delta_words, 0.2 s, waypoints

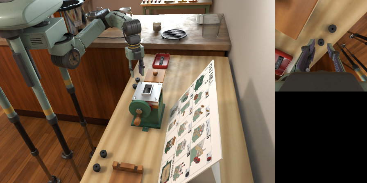R -56 584 950, 0 100 0, -92 0 -40, 39. Base. Camera 645, -5 60 80, 100 9 0

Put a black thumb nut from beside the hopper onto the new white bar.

R down 8
